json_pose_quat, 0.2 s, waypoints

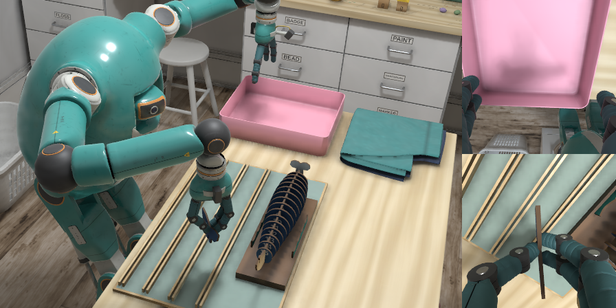R 463 -376 135, -1 2 -100, 76 65 1, 0, tips 0 -7 145, 12 8 147, -12 8 146. L 373 287 189, 1 0 -100, 0 -100 0, 126, tips 0 75 145, 12 -74 147, -12 -74 147. Base. Camera 830 -1384 1062, -25 78 -57, 94 33 4
{"right": {"position": [0.463, -0.376, 0.135], "rotation": [0.008, -0.416, -0.909, -0.010], "gripper": 0.000, "thumb": [0.000, -0.007, 0.145], "index": [0.012, 0.008, 0.147], "middle": [-0.012, 0.008, 0.146]}, "left": {"position": [0.373, 0.287, 0.189], "rotation": [0.001, -1.000, 0.001, -0.003], "gripper": 0.126, "thumb": [0.000, 0.075, 0.145], "index": [0.012, -0.074, 0.147], "middle": [-0.012, -0.074, 0.147]}, "base": [0.000, 0.000, 0.000]}

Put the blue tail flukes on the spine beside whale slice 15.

{"right": {"position": [0.500, -0.384, 0.149], "rotation": [0.006, -0.294, -0.956, -0.012], "thumb": [0.000, 0.014, 0.132], "index": [0.012, -0.011, 0.138], "middle": [-0.012, -0.009, 0.138]}, "left": {"position": [0.372, 0.287, 0.189], "rotation": [0.000, -1.000, 0.000, 0.000]}}
